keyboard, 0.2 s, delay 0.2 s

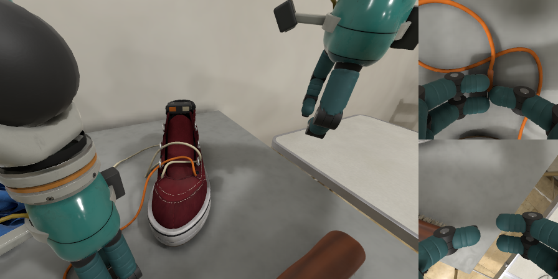R 141 107 228, -2 98 20, 44 -17 88, 14, tips 0 -16 129, 12 15 130, -12 15 131. L -123 252 115, -1 100 -1, -75 0 67, 0, tips 0 10 130, 12 -7 131, -12 -6 131. Base. Head -12 30. Camera 1060, 0 50 86, 100 0 0

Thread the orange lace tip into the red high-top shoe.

L> d4 f3 e1
